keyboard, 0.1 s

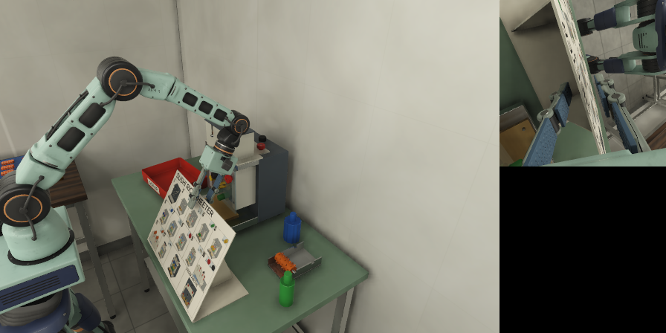R -161 597 858, -42 87 -26, -73 -50 -46, 40. Base. Camera 841, 0 48 88, 100 0 0

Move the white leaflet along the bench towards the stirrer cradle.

> x40
